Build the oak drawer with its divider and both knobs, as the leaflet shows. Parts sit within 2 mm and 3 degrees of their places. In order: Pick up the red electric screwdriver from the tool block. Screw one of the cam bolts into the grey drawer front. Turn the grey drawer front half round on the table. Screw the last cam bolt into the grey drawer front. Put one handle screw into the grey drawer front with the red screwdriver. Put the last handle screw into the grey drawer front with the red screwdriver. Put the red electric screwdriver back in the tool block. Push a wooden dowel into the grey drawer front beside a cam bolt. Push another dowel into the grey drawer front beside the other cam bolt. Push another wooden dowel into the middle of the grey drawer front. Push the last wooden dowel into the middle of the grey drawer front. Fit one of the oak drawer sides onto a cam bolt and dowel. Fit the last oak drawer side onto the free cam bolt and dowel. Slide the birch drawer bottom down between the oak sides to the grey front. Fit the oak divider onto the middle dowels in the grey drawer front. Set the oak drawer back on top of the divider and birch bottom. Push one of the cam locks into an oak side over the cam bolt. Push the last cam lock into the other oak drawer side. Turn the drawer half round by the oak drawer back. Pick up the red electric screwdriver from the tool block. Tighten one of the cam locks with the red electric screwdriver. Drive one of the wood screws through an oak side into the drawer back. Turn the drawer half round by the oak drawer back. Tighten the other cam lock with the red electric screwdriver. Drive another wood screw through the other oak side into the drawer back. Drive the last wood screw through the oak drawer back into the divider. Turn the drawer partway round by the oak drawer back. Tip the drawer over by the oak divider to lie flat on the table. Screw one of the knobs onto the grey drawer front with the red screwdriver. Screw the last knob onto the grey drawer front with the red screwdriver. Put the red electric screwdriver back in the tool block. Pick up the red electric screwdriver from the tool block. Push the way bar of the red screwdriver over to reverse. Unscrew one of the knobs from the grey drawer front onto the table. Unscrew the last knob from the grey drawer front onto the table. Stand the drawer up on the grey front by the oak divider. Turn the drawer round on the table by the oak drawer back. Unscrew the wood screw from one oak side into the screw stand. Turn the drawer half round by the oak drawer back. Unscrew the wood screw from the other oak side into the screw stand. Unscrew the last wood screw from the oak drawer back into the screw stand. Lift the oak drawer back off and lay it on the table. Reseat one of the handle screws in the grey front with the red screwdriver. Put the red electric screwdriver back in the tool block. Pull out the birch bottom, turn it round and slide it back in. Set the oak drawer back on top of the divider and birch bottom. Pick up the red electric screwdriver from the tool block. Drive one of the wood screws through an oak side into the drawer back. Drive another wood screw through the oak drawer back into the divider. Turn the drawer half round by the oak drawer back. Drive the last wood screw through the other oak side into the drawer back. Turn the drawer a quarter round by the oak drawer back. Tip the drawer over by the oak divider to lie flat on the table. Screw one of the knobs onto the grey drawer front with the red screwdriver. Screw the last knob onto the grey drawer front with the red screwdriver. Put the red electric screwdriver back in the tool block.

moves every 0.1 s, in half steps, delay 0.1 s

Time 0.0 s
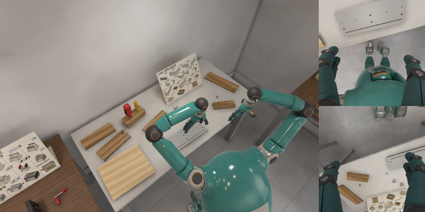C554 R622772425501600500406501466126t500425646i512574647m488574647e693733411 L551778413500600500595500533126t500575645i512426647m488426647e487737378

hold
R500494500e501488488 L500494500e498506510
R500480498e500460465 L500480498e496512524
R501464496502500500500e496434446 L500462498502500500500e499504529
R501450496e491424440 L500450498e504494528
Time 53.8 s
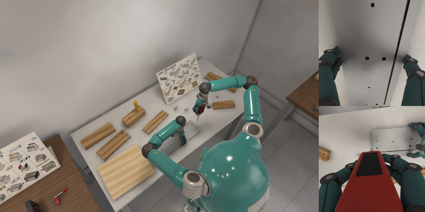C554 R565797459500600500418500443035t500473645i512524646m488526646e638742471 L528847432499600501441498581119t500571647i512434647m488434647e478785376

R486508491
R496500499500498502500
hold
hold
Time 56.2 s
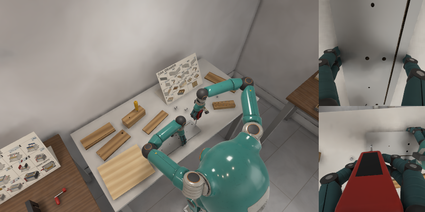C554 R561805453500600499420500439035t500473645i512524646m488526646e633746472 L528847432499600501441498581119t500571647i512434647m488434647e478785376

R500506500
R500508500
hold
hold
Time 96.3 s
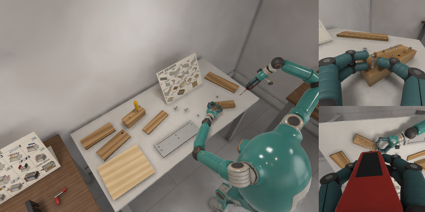C554 R654768490465593508424477439035t500473645i512524646m488525646e741738462 L611839504549510586587501450016t500518630i512485631m488485631e558817384

hold
hold
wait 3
L497500495
L494498490
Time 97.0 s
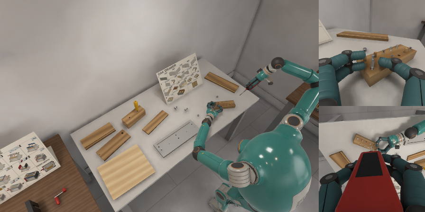C554 R654768490465593508424477439035t500473645i512524646m488525646e741738462 L611839504549510586587501450022t500520630i512481631m488481631e558817384

L492494484
L489486477
L481468467
L479452460
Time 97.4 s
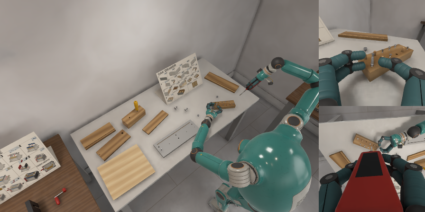C554 R654768490465593508424477439035t500473645i512524646m488525646e741738462 L609837500549510586587501450022t500520630i512481631m488481631e554817381

L482454465
L486466474
L493480486
hold
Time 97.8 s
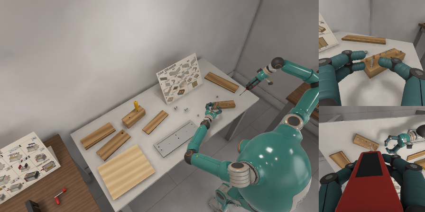C554 R654768490465593508424477439035t500473645i512524646m488525646e741738462 L605828493549510586587501451022t500520630i512481631m488481631e543812376

hold
hold
R488508507497506497500 L490494489498500501500
R476520517491514496500 L477484474493498504500
R454538530483524492500 L460470454486496507500e435434472
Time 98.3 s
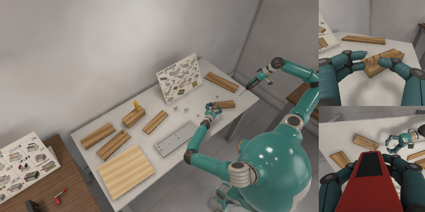C554 R654768490465593508424477440035t500473645i512524646m488525646e740738463 L605828493549511586587501450022t500520630i512481631m488481631e541810376

R439550543476532488500 L446458434481496510500e421410459
R427560551472538487500 L438452422478496513500e419388450
R424566554472542487500 L435448417478496513500e426374446
R424568554473542485500 L435448417476496513500e440366441
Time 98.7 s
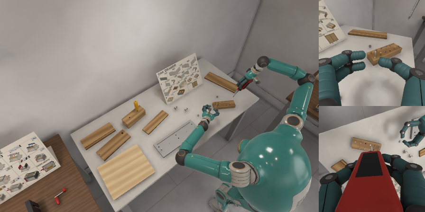C554 R641779499473596499410475464035t500473645i512524646m488525646e725741475 L594820479545525586588502453022t500520630i512481631m488481631e526793367

R424566554473542485500 L433448417476496513500e455356438
R427560551474540488500 L433446417476498513500
R436556545476536488500 L435450419476496513500
R455538533483526492500 L439450426478496513500e503366433
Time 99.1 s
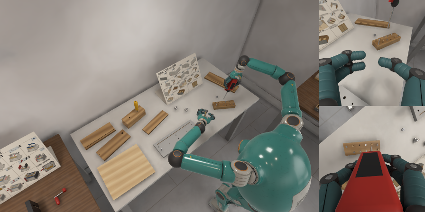C554 R625794510481597484402480498035t500473645i512524646m488525646e701749484 L579809461539544581589503455022t500520630i512481631m488481631e516763354

R473522520491516496500 L445456430481496512500e512386433
R485510511496508499500e482504498 L450458435481498510500e523394436
R493502504498504500500 L451460439481496510500
L450460441483496510500e516456430
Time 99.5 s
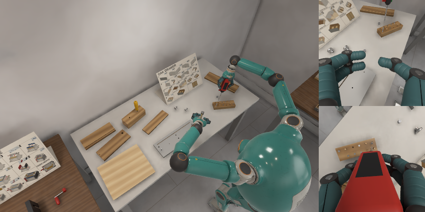C554 R618800515483596478402485513035t500473645i512524646m488525646e689752486 L567800445532558575591505458022t500520630i512481631m488481631e518738339

L446456434481496512500e509488416
L440454422479496511500e513500411
L437452417476498513500
L437448419476498513500
